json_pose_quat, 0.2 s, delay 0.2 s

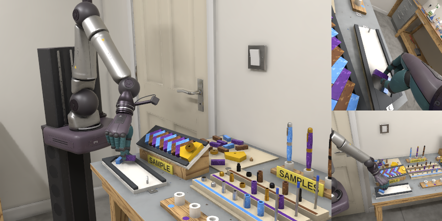R 414 -113 902, 0 0 -100, 42 -91 0, 3, tips 15 34 124, 16 59 125, 6 45 63, -11 43 56, -22 42 51. Base. Camera 1246 -856 1295, -64 74 -22, 76 65 -4
{"arm": {"position": [0.414, -0.113, 0.902], "rotation": [0.001, -0.977, -0.214, 0.000], "gripper": 0.003, "thumb": [0.015, 0.034, 0.124], "index": [0.016, 0.059, 0.125], "middle": [0.006, 0.045, 0.063], "ring": [-0.011, 0.043, 0.056], "little": [-0.022, 0.042, 0.051]}, "base": [0.000, 0.000, 0.000]}

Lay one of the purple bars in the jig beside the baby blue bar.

{"arm": {"position": [0.394, -0.116, 0.891], "rotation": [0.001, -0.976, -0.216, 0.000], "gripper": 0.000, "thumb": [0.017, 0.046, 0.120], "index": [0.017, 0.048, 0.121]}}
